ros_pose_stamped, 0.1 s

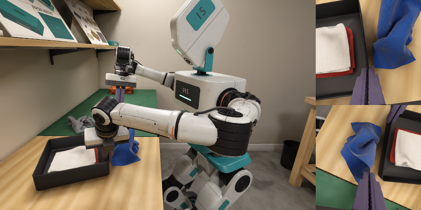R 444 -83 168, 15 10 -98, 99 -3 15, 2. L 520 94 56, -2 -47 -88, -100 4 0, 3. Base. Camera 570 669 443, -37 -88 -31, -92 39 2
right_pose: {position: {x: 0.4439, y: -0.0834, z: 0.1683}, orientation: {x: 0.712, y: 0.697, z: 0.088, w: 0.020}}
right_gripper: {position: 0.0019}
left_pose: {position: {x: 0.5196, y: 0.0938, z: 0.0564}, orientation: {x: 0.673, y: -0.699, z: 0.169, w: 0.176}}
left_gripper: {position: 0.0028}
base: {forward: 0.0000, left: 0.0000, turn_left: 0.000}

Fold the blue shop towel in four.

right_pose: {position: {x: 0.4417, y: -0.0857, z: 0.1703}, orientation: {x: 0.712, y: 0.697, z: 0.088, w: 0.019}}
right_gripper: {position: 0.0014}
left_pose: {position: {x: 0.5208, y: 0.0931, z: 0.0561}, orientation: {x: 0.672, y: -0.697, z: 0.176, w: 0.176}}
left_gripper: {position: 0.0040}
